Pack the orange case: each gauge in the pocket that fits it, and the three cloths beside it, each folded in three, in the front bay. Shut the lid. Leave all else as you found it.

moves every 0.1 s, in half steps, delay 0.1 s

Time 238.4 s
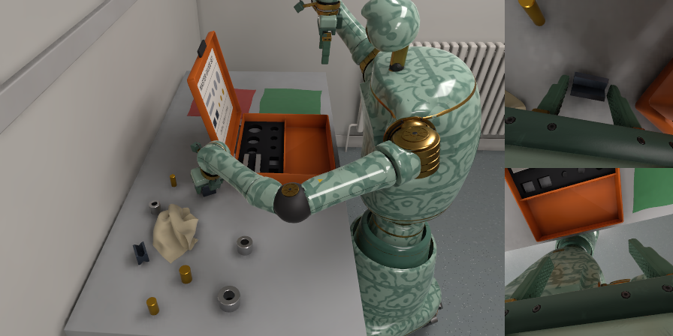C538 R554626547501600500507500600110e562601612 L460709488480588542590500543057e521655413

L502498500500500500460
L502498500500500500460
L502498500500500500460
L500498500500500500490
L500498500500500500490
L500498500500500500490
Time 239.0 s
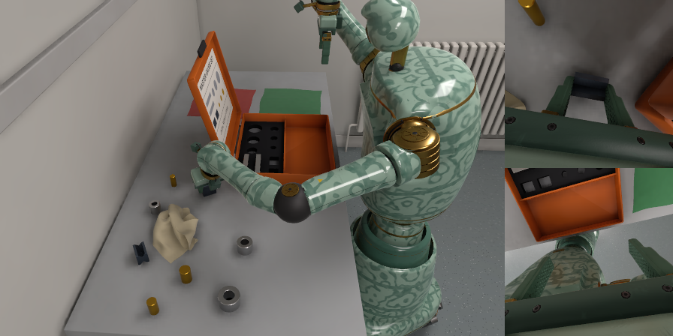C538 R554626547501600500507500600110e562601612 L460709488480588542590500543044e521655413

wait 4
L502494498
L503488495
L506478491
L509468486
L510458480
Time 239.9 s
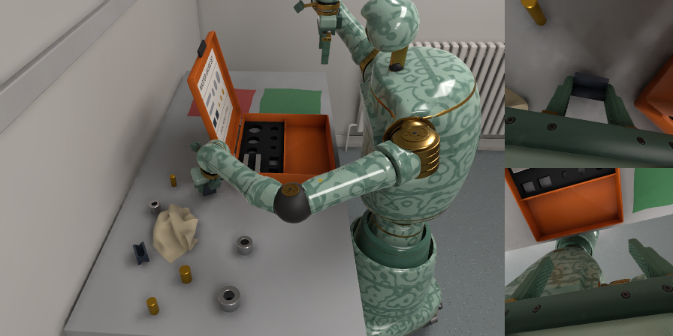C538 R554626547501600500507500600110e562601612 L460707487480589542590500543044e521654411

L513450475
L516442470502498500500
L520438469502496500500
L529440472500494500500
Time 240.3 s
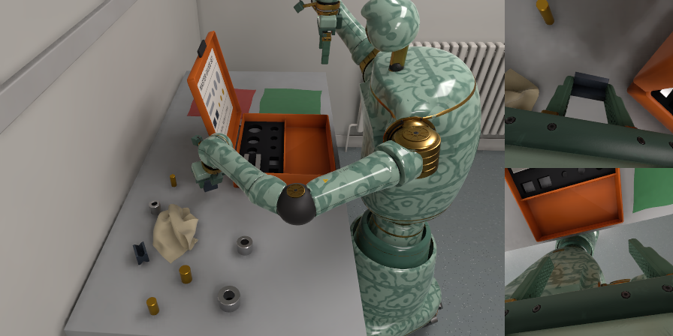C538 R554626547501600500507500600110e562601612 L463698482480588542590500543044e523649405

L538446476500490500500
L547456482500486500500
L556464486500482500500
L568472492500476500500
